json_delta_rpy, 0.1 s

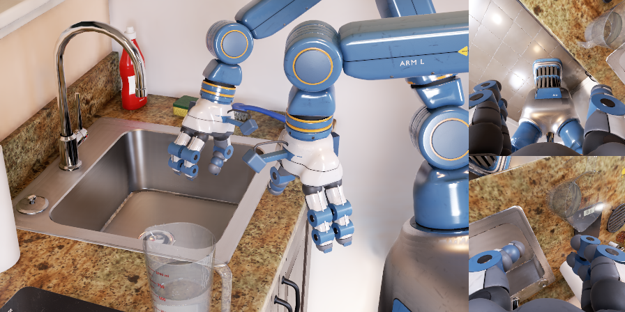R 447 -325 1132, 33 14 -93, 86 36 36, 59, tips 0 -42 116, 15 40 117, -15 40 117. L 447 -6 1227, 0 0 -100, 0 -100 0, 115, tips 0 72 116, 15 -71 117, -15 -71 117. Camera 920 670 1766, -41 -77 -49, -88 47 0

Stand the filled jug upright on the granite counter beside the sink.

{"right": {"position": {"x": -2.1, "y": -6.9, "z": 2.1}}}
